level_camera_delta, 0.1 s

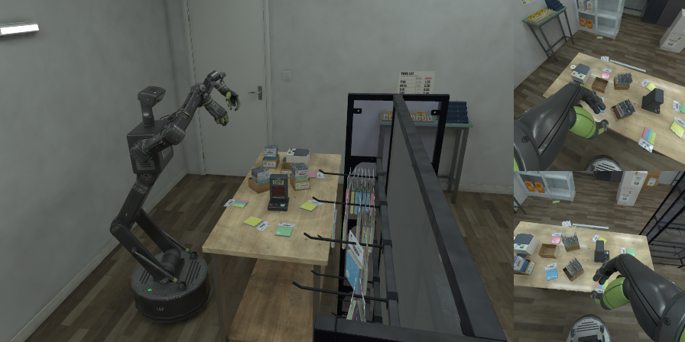R -220 615 2074, 1 87 49, 85 25 -46, 19, tips 15 30 124, 23 63 125, 6 64 126, -10 40 66, -21 39 59. L -169 611 2338, 7 82 -57, -86 -24 -45, 19, tips 15 -30 124, 23 -64 125, 6 -64 126, -10 -41 66, -21 -39 60. Base. Camera 1091, -2 40 91, 100 4 0

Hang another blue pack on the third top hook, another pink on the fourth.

R540538525497515500499t500500500i500501500m500500500r500500500l500500500 L548536521500479500501t500500500i500499500r500500500l500500500 B500500500
